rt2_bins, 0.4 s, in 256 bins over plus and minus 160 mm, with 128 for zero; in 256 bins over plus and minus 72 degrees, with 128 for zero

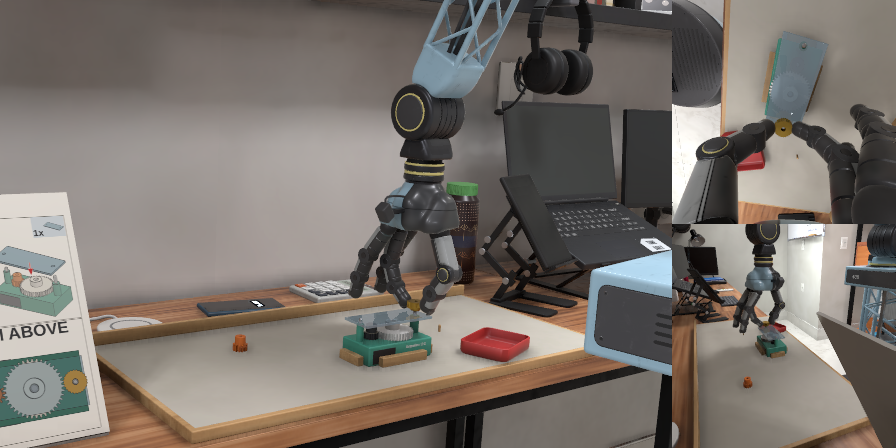R 607 -65 102, 1 0 -100, 100 1 1, 21, tips 0 -24 175, 30 95 176, 0 20 177, -30 95 176. Base. Camera -203 962 422, 68 -71 -16, -72 -70 5

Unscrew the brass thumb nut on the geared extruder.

0 127 129 128 128 128 211 245 128 128 128 128 128 128 128 128 128 128 128 128 128 128 128
